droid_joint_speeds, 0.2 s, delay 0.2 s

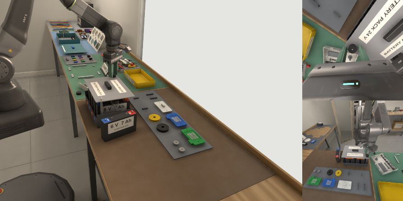R joints 5 37 88 0 55 -121, 539 -108 1004, 0 0 -100, -90 -44 0, 37. Torso joints 519. Base. Camera -27 -1010 1433, 60 64 -48, 75 -66 8

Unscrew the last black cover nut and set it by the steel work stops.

[-0.01, -0.01, 0.01, -0.02, -0.01, 2.25, 0.66, 0.000, 0.000, 0.000, 0.00]
